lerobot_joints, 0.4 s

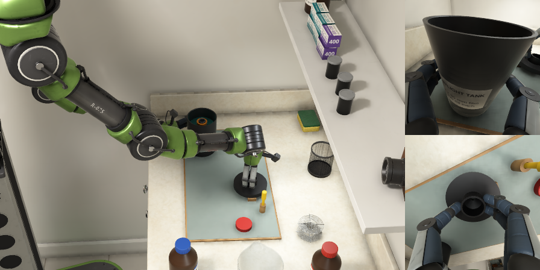R joints -6 30 45 38 -54 111, 659 -109 57, 0 0 -100, -55 -84 0, 39, tips 0 -28 146, 12 28 147, -12 28 147. L joints 3 -4 63 103 -52 -24, 570 133 77, 96 -14 -22, -14 -99 0, 102, tips 0 60 146, 12 -59 147, -12 -59 147. Torso joints 822. Base. Camera 104 -1242 1304, 25 72 -65, 95 -32 1
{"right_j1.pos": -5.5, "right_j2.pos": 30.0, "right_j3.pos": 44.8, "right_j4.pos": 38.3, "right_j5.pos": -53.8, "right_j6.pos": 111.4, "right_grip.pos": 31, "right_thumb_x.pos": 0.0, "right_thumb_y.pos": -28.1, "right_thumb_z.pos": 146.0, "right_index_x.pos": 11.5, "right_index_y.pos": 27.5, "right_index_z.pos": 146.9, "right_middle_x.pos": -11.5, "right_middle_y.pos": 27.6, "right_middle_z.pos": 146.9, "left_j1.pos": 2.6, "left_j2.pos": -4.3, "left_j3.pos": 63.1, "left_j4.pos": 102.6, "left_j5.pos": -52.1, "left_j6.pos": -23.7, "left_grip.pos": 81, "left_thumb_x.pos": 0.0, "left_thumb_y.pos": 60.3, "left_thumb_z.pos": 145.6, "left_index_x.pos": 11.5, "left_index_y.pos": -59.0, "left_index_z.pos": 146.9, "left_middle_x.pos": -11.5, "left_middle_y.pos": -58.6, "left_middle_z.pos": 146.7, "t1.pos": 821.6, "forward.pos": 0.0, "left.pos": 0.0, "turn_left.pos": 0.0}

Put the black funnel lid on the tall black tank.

{"right_j1.pos": -5.5, "right_j2.pos": 29.0, "right_j3.pos": 48.0, "right_j4.pos": 37.4, "right_j5.pos": -55.5, "right_j6.pos": 113.1, "right_grip.pos": 16, "right_thumb_x.pos": 0.0, "right_thumb_y.pos": -0.3, "right_thumb_z.pos": 134.6, "right_index_x.pos": 11.5, "right_index_y.pos": 6.2, "right_index_z.pos": 139.4, "right_middle_x.pos": -11.5, "right_middle_y.pos": 5.4, "right_middle_z.pos": 139.6, "left_j1.pos": 2.6, "left_j2.pos": -4.3, "left_j3.pos": 63.2, "left_j4.pos": 102.6, "left_j5.pos": -52.1, "left_j6.pos": -23.7, "left_grip.pos": 79, "left_thumb_x.pos": 0.0, "left_thumb_y.pos": 61.7, "left_thumb_z.pos": 145.7, "left_index_x.pos": 11.5, "left_index_y.pos": -52.9, "left_index_z.pos": 146.9, "left_middle_x.pos": -11.5, "left_middle_y.pos": -57.7, "left_middle_z.pos": 146.6, "t1.pos": 821.7, "forward.pos": 0.0, "left.pos": 0.0, "turn_left.pos": 0.0}
